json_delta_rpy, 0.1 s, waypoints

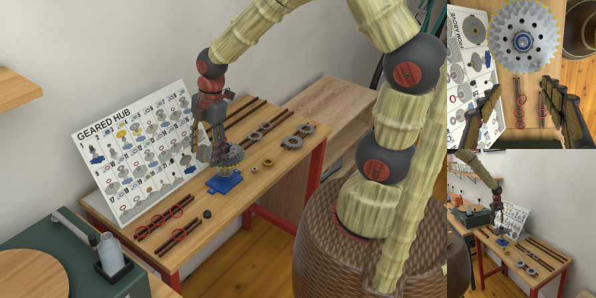R 508 -58 163, 6 9 -99, -95 30 -3, 74. Base. Camera 55 821 919, 33 -73 -60, -91 -41 -1

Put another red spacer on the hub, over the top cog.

{"arm": {"position": {"x": 30.5, "y": 79.2, "z": -60.0}, "rotation": {"roll": 5.2, "pitch": -7.7, "yaw": 9.7}, "grip": 0.35}, "base": {"forward": 0.3, "left": -0.4, "turn_left": 0.0}}
